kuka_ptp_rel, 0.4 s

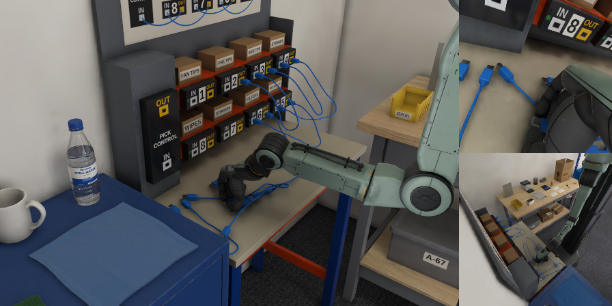R joints -21 -5 102 -19 -63 50, 538 137 0, 7 19 -98, 93 -37 -1, 12, tips 22 35 128, 23 79 131, 8 52 89, -14 48 80. Torso joints 735. Base. Camera -176 830 714, 63 -61 -48, -69 -72 2

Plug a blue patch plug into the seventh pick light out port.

PTP_REL {A1 -0.02, A2 0.01, A3 -0.94, A4 -0.16, A5 0.85, A6 0.34}
GRIP(10.9)
SET_thumb({thumb_x 0.2, thumb_y 2.1, thumb_z 0.1})
SET_index({index_x 0.1, index_y -1.5, index_z -0.3})
